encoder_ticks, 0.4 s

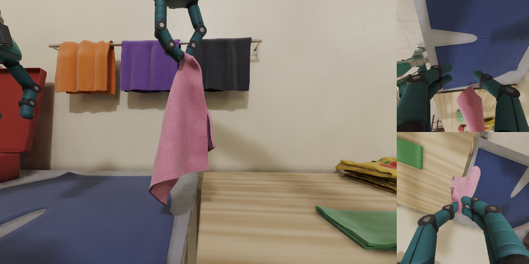R joints 156 27 -88 60 118 -101 -48, 507 75 1113, 15 -6 -99, -40 91 -11, 2, tips 0 -14 147, 12 5 147, -12 5 146. L joints 112 110 -64 114 -65 88 35, 441 363 994, 16 -16 -98, 99 3 15, 40, tips 0 29 145, 12 -28 147, -12 -28 146. Torso joints 364. Base. Head 6 0. Camera 182 9 959, 100 10 0, 10 -100 0
3822,2355,1041,2726,3392,901,1499,2,0,-14,147,12,5,147,-12,5,146,3318,3303,1319,3346,1304,3045,2444,40,0,29,145,12,-28,147,-12,-28,146,364,0,0,2048,2112,2048

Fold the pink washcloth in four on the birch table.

3835,2383,1009,2707,3363,875,1465,0,0,6,138,12,-9,141,-12,-7,141,3317,3303,1318,3346,1304,3044,2444,40,0,29,145,12,-28,147,-12,-28,146,365,0,0,2048,2112,2048
